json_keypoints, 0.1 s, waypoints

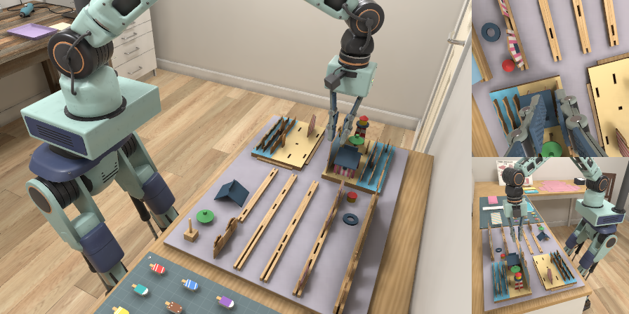R 588 227 165, -1 0 -100, -100 0 1, 16. Base. Camera 718 -564 662, -37 71 -60, 88 47 1
{"arm": {"points": [588.8, 226.5, 285.0, 606.2, 226.7, 164.9, 570.2, 226.6, 165.0]}, "base": [0.0, 0.0, 0.000]}

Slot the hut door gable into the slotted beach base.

{"arm": {"points": [624.7, 166.6, 259.9, 643.2, 166.6, 140.0, 607.2, 166.4, 139.8]}, "base": [0.2, 0.6, 0.000]}
